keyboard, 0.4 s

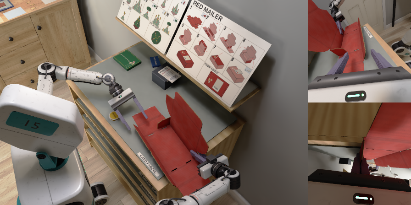R 178 1142 622, -44 52 73, -87 -3 -50, 2. L -90 1132 788, 55 50 -66, -83 29 -47, 90. Base. Camera 1190, 0 78 63, 100 1 0

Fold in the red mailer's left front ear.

R> x2 L> d59 r14
